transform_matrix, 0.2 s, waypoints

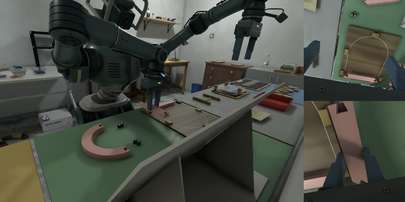R 326 8 79, 0 -1 -100, 1 -100 1, 29. L 531 265 299, 0 0 -100, 0 -100 0, 110. Base. Camera 770 -405 337, -69 63 -36, 65 75 6
right matrix: 1.000 0.012 -0.003 0.326 0.012 -1.000 -0.009 0.008 -0.004 0.009 -1.000 0.079; gripper: 0.029
left matrix: 1.000 0.000 0.000 0.531 0.000 -1.000 0.001 0.265 0.000 -0.001 -1.000 0.299; gripper: 0.110
base: 0.000 0.000 0.000

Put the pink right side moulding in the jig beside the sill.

right matrix: 1.000 0.012 -0.002 0.316 0.012 -1.000 0.001 0.054 -0.002 -0.001 -1.000 0.074; gripper: 0.017
left matrix: 1.000 0.000 0.000 0.531 0.000 -1.000 0.000 0.265 0.000 0.000 -1.000 0.299
